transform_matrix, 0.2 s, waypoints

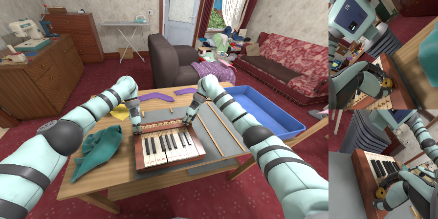R 534 -247 88, 1 0 -100, -50 86 0, 32, tips 13 17 104, 20 62 106, 6 62 105. L 527 21 91, -1 -2 -100, 97 24 -1, 16, tips 13 -24 104, 20 -54 106, 5 -51 105. Base. Head -12 33. Camera 174 -21 547, 70 -17 -69, -20 -98 3
right matrix: -0.863 -0.505 0.005 0.534 -0.505 0.863 0.000 -0.247 -0.004 -0.003 -1.000 0.088; gripper: 0.032; thumb: 0.013 0.017 0.104; index: 0.020 0.062 0.106; middle: 0.006 0.062 0.105
left matrix: -0.238 0.971 -0.007 0.527 0.971 0.238 -0.016 0.021 -0.014 -0.011 -1.000 0.091; gripper: 0.016; thumb: 0.013 -0.024 0.104; index: 0.020 -0.054 0.106; middle: 0.005 -0.051 0.105
base: 0.000 0.000 0.000
head: -0.209 0.584

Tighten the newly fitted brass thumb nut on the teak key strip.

right matrix: -0.863 -0.504 0.005 0.535 -0.504 0.863 -0.002 -0.247 -0.003 -0.004 -1.000 0.088
left matrix: -0.224 0.975 0.003 0.526 0.975 0.224 0.001 0.022 0.000 0.003 -1.000 0.091; gripper: 0.001; thumb: 0.013 -0.035 0.101; index: 0.019 -0.047 0.104; middle: 0.005 -0.047 0.103
base: 0.000 0.000 -0.001
head: -0.207 0.584
